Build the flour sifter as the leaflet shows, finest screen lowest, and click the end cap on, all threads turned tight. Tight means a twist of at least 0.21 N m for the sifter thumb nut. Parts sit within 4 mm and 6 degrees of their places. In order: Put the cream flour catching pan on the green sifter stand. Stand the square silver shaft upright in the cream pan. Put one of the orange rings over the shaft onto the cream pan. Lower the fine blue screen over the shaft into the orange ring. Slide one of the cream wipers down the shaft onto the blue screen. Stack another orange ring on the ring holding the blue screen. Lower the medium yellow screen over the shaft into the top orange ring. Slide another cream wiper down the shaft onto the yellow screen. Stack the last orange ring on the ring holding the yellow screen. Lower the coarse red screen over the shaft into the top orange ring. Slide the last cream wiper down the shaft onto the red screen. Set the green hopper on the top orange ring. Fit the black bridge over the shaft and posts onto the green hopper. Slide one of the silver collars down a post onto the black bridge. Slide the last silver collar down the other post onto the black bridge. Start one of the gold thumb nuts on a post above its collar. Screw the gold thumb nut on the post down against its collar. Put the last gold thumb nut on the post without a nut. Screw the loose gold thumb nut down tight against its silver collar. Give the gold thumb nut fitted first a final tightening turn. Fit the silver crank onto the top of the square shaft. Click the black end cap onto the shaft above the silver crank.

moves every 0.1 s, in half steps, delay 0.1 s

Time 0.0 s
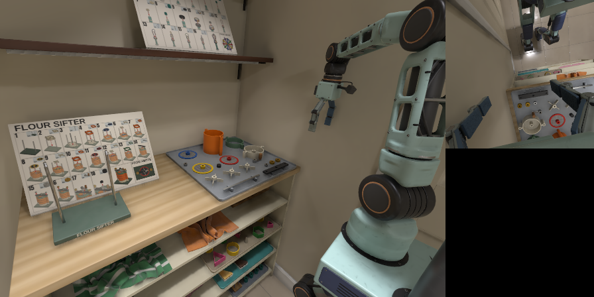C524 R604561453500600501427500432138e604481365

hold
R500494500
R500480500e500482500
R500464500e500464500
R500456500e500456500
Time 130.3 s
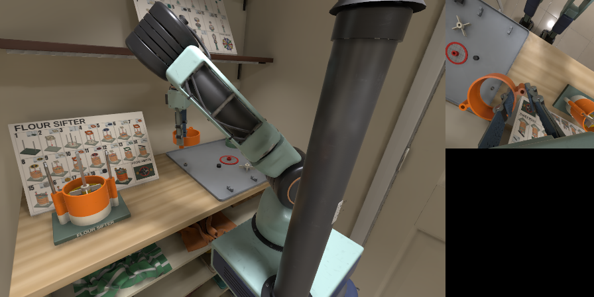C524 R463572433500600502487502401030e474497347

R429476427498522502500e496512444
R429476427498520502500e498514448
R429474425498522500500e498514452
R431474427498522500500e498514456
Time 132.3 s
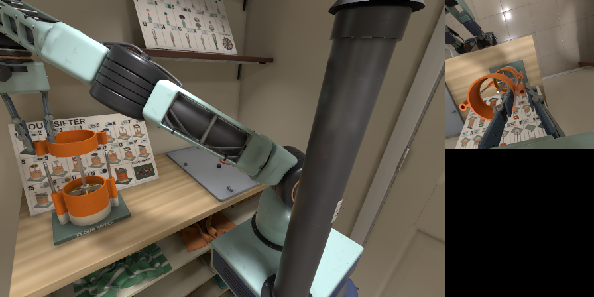C524 R388554371500600500422500438030e463513336

R500500502
hold
hold
R500500502
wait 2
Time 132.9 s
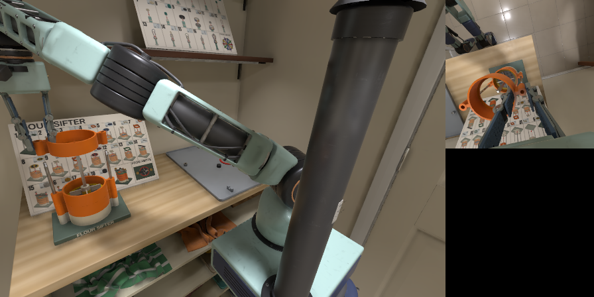C524 R388554371500600500422500438030e463513336

hold
R500502500
R500506500
R500510500
R500510500
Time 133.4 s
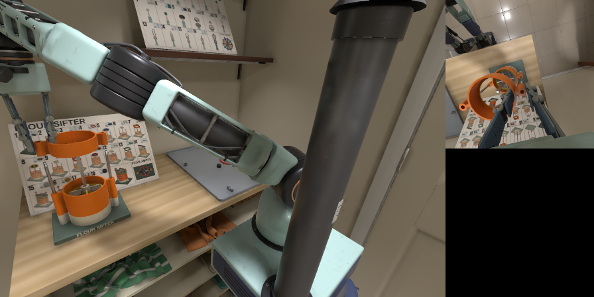C524 R388555371499600500422500437030e463513336

R502510502
R502510502
R500510500
R500510498
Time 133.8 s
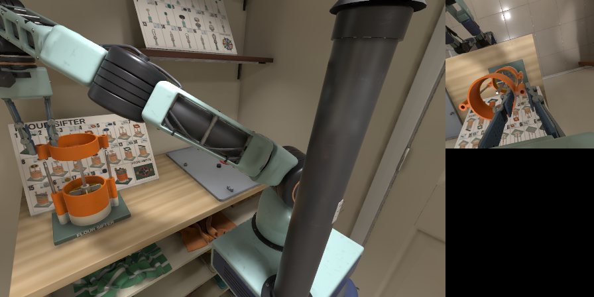C524 R388557371499600500422500438030e463514334

R500510498
R500510500
R500512502
R500512500
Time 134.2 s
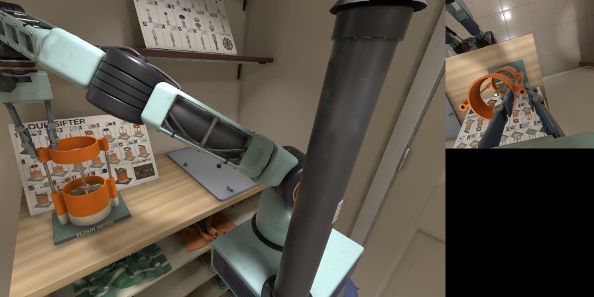C524 R388560371500600500422500437030e463514333

R500510500
R500510500
R500508500
hold
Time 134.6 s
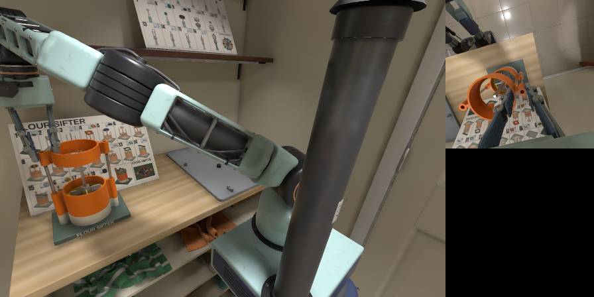C524 R388562371499600500422500438030e463515332

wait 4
R500498498
hold
hold
hold
R500520500e498512488
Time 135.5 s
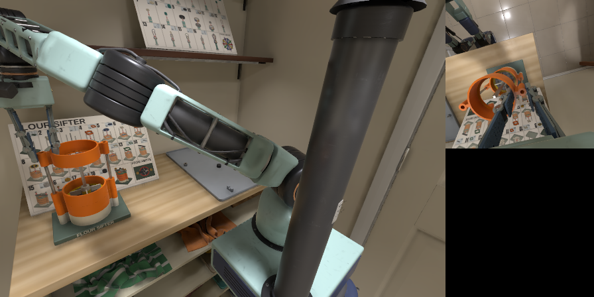C524 R388562371499600500422500437030e463515331

R500542500e496518478
R500554500e496518476
R502554502e496518480
R500556500e496520480
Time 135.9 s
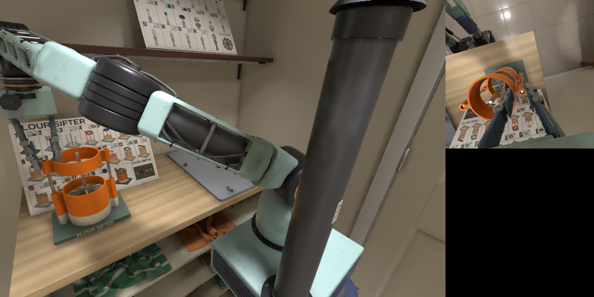C524 R388569371499600500422500438030e463518328

R500554500e496520482
R500548500e498518484
R500538500e498514488
R500522500
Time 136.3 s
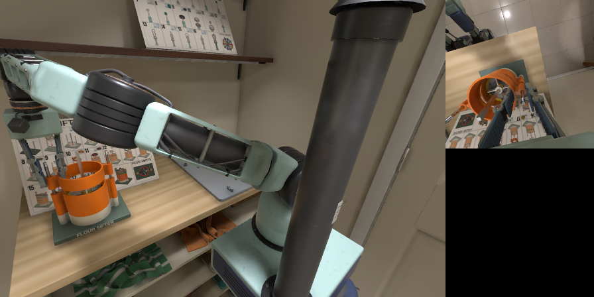C524 R388582371499600500422500437030e461523324

hold
hold
hold
R500500500500500500513
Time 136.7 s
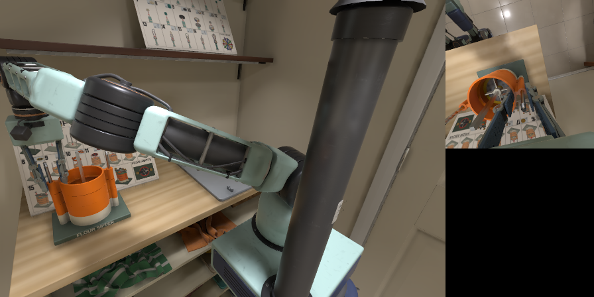C524 R388584371499600500422500437030e461523323

hold
hold
hold
hold
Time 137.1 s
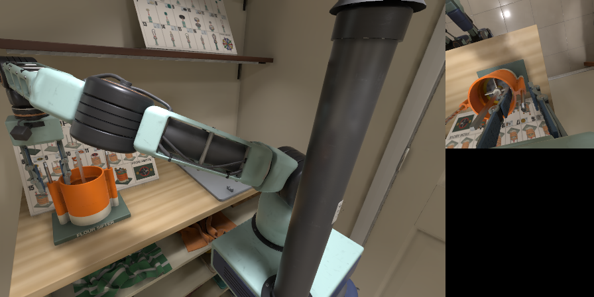C524 R388584371499600500422500437043e461523323

hold
R500472500
R500442500
R502416502
R502404504e508470534
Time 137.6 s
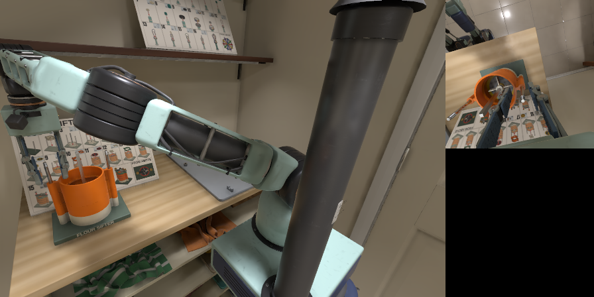C524 R388576371499600501422500437043e462520325

R512402512e508470536
R524414522e512468532
R540440538500498500500e516468514
R556468552498494500500e520470496
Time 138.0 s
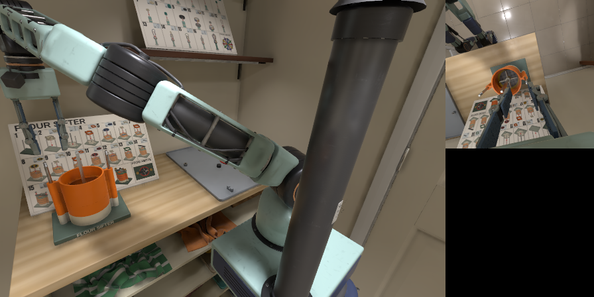C524 R393555376499600501422500437043e465511332

R570494561498494500500e522472484
R579508565500494500500e522476480
R581518565502494498500e520480480
R582524563502494498500e516482486
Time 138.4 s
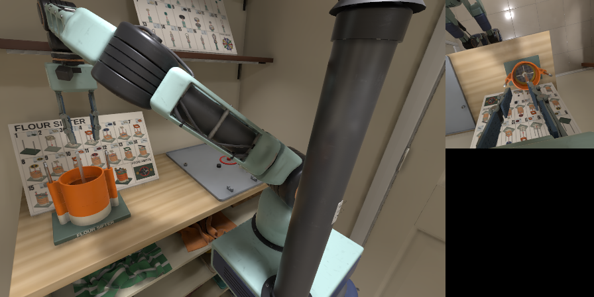C524 R410555390499600500425499433043e470505328

R582528561502494498500e514484492
R584530561502496498500e512486496
R584530559502496498500e510486502
R584530559502494498500e508486508
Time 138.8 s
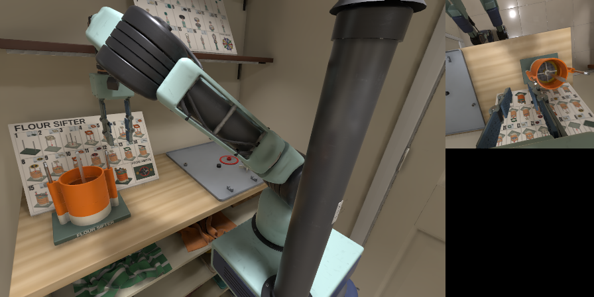C524 R426561402499600500428499431043e473503327

R582530557500494498500e506488514
R584530559500494498500e506488522
R582530559502494498500e506490526
R584532559502494498500e504490530
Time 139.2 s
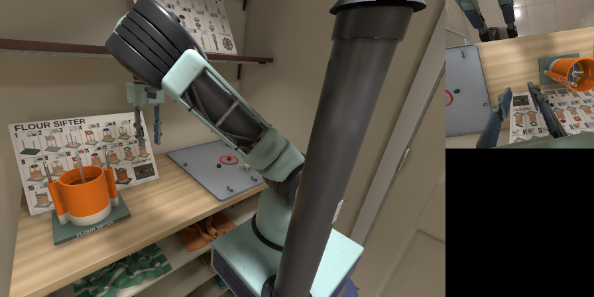C524 R444568414499600500431499428043e474499331

R582530559502496500500e502490534
R582530559502496500500e502490540
R582530559502494498500e502492546
R584530559502494498500e502494552
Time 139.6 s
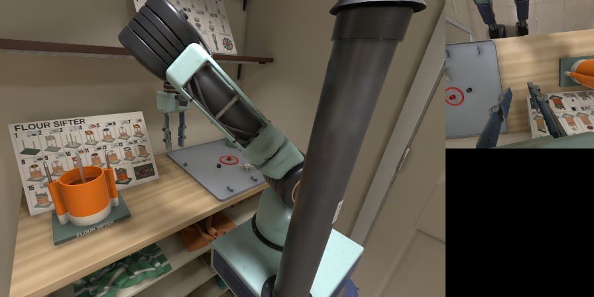C524 R462574427499600500434500425043e475497339

R584530559500494498500e504496556
R582530557500494500500e506496560
R582530559502496500500e506498562
R582530559502496500500e507500564
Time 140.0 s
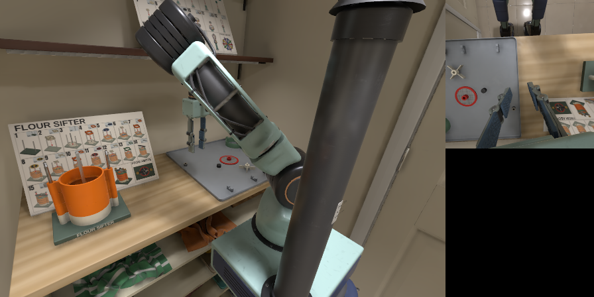C524 R481581440499600500437499422043e477495352

R584530559502494498500e511504568
R586530559502494498500e513506572
R582528557502494500500e515510572
R582530559502494500500e519512576
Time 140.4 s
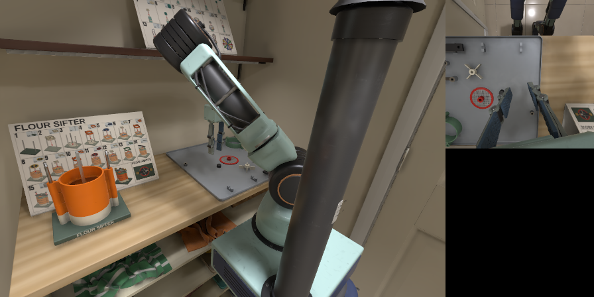C524 R500588452500600500441500419043e479496368

R584532561502494498500e523516578
R582530563502494498500e525520578
R573530567502494500500e527528580
R563532573502494500500e529534582
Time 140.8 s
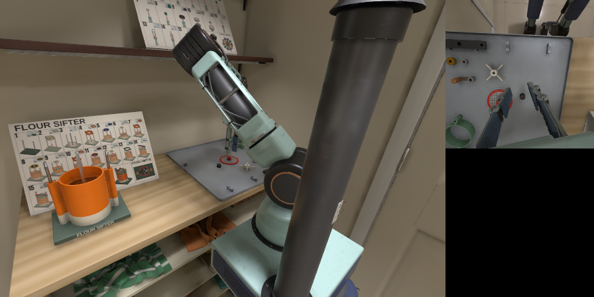C524 R518595466500600500445500417043e485500385

R539534578502494500500e525542576
R509530582502494500500
R475526582502494498500
R453524576502496500500
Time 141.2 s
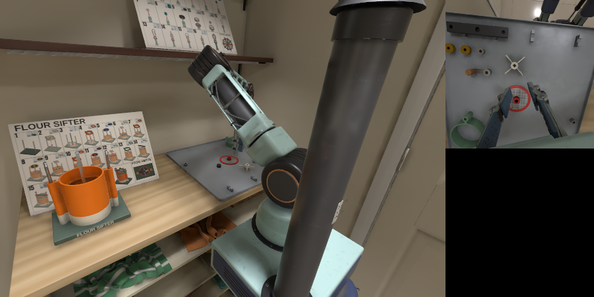C524 R524602483500600500449500414043e491509403

R454526558502496500500
R468524536
R482514518e494518506
hold
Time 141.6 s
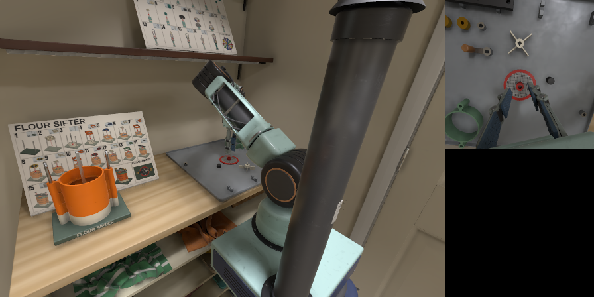C524 R516607494501600500451500413043e493518411

hold
hold
R500514500
R500528500
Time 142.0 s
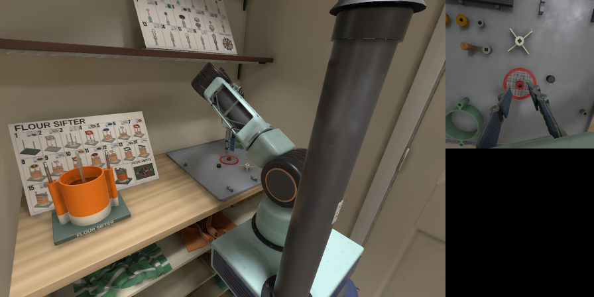C524 R516607494501600501451501413043e492519411

R500534500
R500532500
R500528500
R500524500
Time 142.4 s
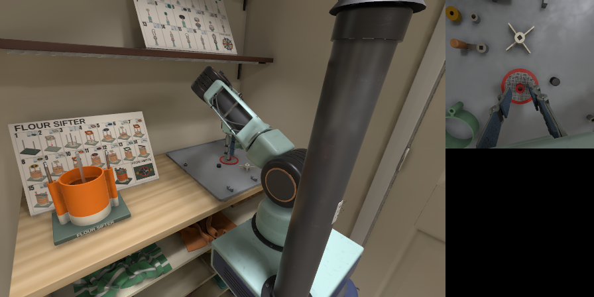C524 R516615494501600501451501413043e492522413

R500514500
R500506500
hold
R500500500502500500460
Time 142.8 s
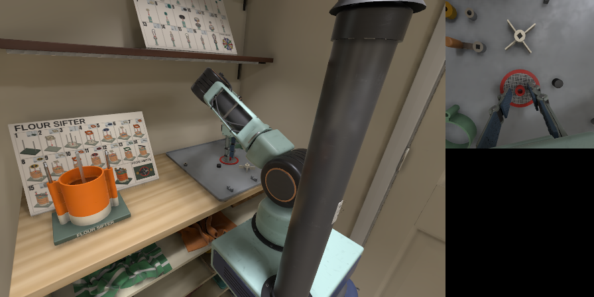C524 R516617494501600501451501413043e492523413

R500500500502500500460
R498498500500500500460
R500500500500500500467
hold
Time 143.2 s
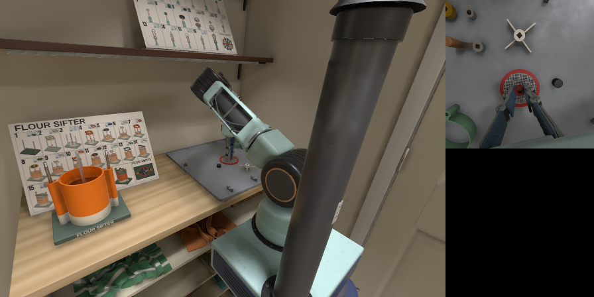C524 R516617494501600501451501413022e491522412

hold
hold
hold
R502474496e498492496
R506450490e498478486
